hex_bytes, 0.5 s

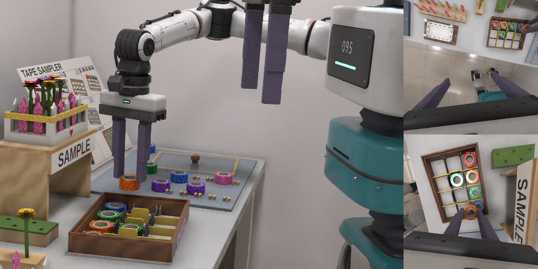R -122 358 1224, 0 100 1, -90 0 44, 42. L 92 121 897, 0 100 0, -14 0 99, 128. Camera 458, 1 21 98, 100 -6 0

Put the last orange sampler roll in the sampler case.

D075418AD801800506B61800800800800800800000
